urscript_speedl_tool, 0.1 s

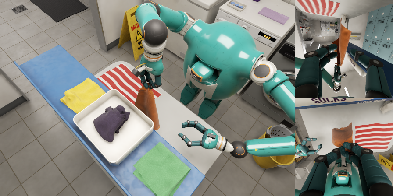R 24 570 437, -3 100 -3, -70 0 72, 0, tips 0 -6 146, 12 6 147, -12 1 145. L 182 773 337, -91 9 40, -40 0 -92, 32, tips 0 25 145, 12 -24 146, -12 -24 146. Base. Camera 1809, 2 83 55, 100 -2 0

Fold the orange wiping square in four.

speedl(in_tool([0.002, 0.002, -0.008, 0.04, 0.06, 0.46]), a=5) # right
rq_move(255) # right
set_thumb([0.000, 0.000, 0.000]) # right
set_index([0.000, 0.000, 0.000]) # right
set_middle([0.000, 0.000, 0.000]) # right
speedl(in_tool([0.000, -0.005, 0.002, 0.00, 0.00, 0.00]), a=5) # left
rq_move(190) # left
set_thumb([0.000, 0.000, 0.000]) # left
set_index([0.000, 0.000, 0.000]) # left
set_middle([0.000, 0.000, 0.000]) # left
set_base([0.000, 0.000, 0.00])
